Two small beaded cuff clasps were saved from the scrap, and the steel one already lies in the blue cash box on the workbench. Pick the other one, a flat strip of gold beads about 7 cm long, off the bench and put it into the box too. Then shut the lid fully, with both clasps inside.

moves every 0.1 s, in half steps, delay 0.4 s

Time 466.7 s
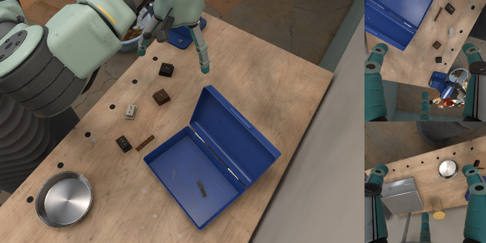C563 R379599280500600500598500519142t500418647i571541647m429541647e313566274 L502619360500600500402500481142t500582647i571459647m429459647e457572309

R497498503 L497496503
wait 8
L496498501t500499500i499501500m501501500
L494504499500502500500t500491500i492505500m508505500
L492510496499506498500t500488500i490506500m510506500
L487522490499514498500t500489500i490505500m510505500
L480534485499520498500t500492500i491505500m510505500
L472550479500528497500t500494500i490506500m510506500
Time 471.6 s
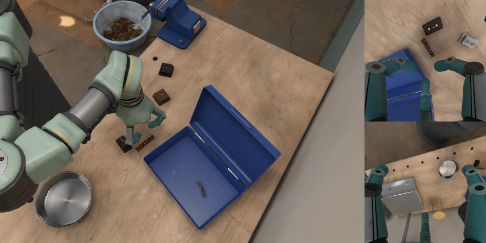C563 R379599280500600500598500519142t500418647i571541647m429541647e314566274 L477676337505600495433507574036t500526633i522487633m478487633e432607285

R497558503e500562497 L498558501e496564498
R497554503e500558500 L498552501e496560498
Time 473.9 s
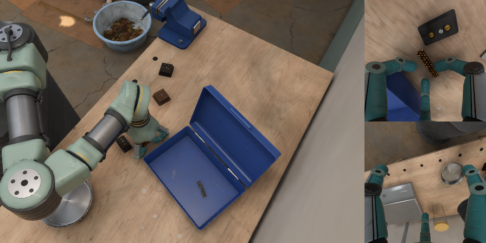C563 R379622280500600500598500519142t500418647i571541647m429541647e314588274 L478702336505600494432507573036t500526633i522487633m478487633e433632285

L498496501
hold
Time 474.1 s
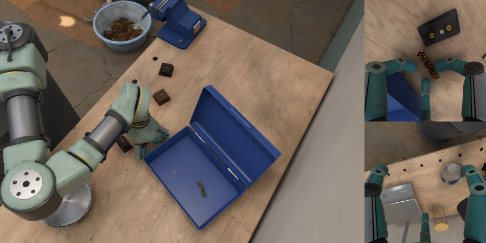C563 R379622280500600500598500519142t500418647i571541647m429541647e314588274 L478703336505600494432507573036t500526633i522487633m478487633e433634285

hold
hold
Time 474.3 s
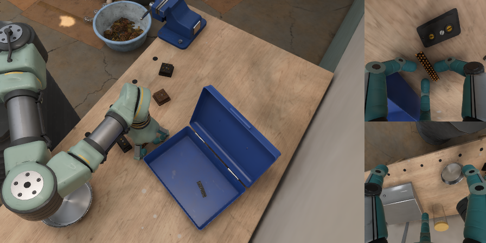C563 R378622280500600500598500519142t500418647i571541647m429541647e314588274 L478704336504600495432507573035t500526632i522487633m478487633e433635285

hold
hold
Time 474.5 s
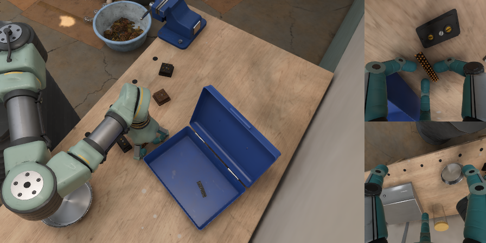C563 R378622281500600500598500519142t500418647i571541647m429541647e314588274 L478704336504600495432507573035t500525632i522487633m478487633e433635285

L497498503t500495500i496502500m505503499
L497498503502500499500m505503500
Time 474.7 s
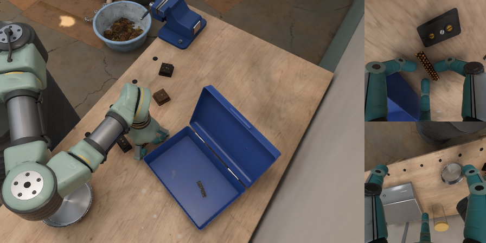C563 R379622280500600500598500519142t500418647i571541647m429541647e314588274 L478703336504600495432507573036t500526632i522487633m478487633e433635285

L497500503i496502500m505503500
Lt500497500i496502500m504502500
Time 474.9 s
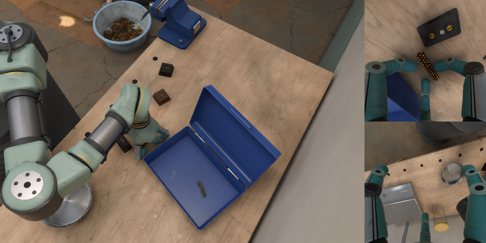C563 R379622280500600500598500519142t500418647i571541647m429541647e314588274 L478703336505600494432507573036t500526633i522487633m478487633e433635285

Lt500497500i496502500m505503500
Lt500497500i496503500m505503500
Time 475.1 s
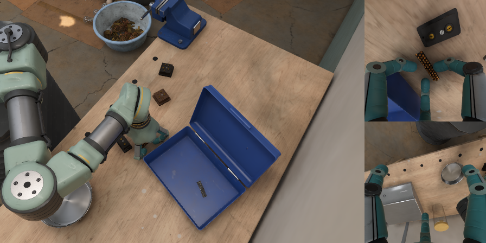C563 R379622280500600500598500519142t500418647i571541647m429541647e314588274 L478703336505600494432507573031t500523633i521488633m480489633e433635285

Lt500497500i496503500m505503500
Lt500502500i496503500m505503499
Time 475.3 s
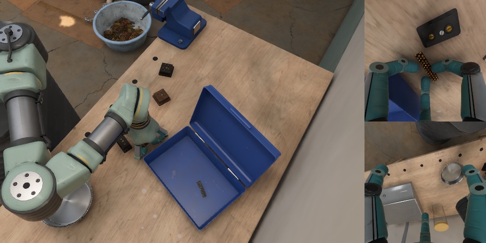C563 R379622280500600500598500519142t500418647i571541647m429541647e314588274 L478704336505600495432507573026t500521632i519489633m483490633e432635285

Lt500502500i495503500m505503499
Lm505504499
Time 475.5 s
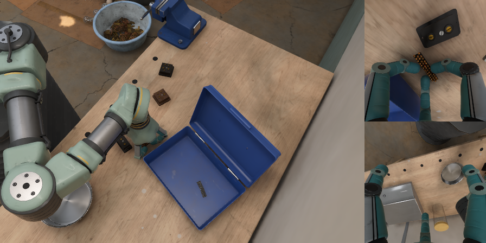C563 R379622280500600500598500519142t500418647i571541647m429541647e314588274 L478704336505600495432507573021t500519632i516491633m486492633e432635285

Li495503499m504503499
Li495503499m500501499
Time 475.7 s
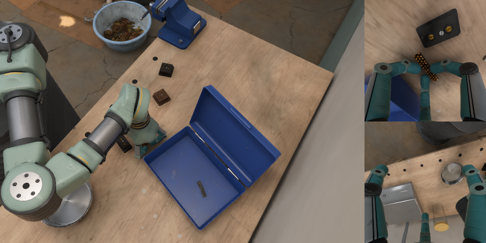C563 R379622280500600500598500519142t500418647i571541647m429541647e314588274 L478703336505600495432507573017t500519633i514492633m488492633e432635285

hold
Li496503500
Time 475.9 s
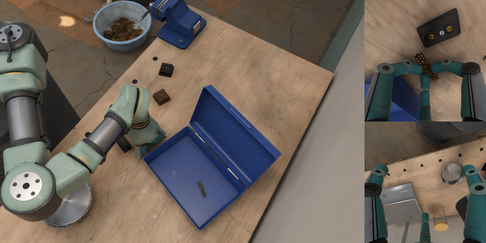C563 R379622280500600500598500519142t500418647i571541647m429541647e314588274 L478704336505600495432507573014t500521632i512493633m491494633e432635285

Lt500499500i498503499
Lt500496499i498503497m503502498
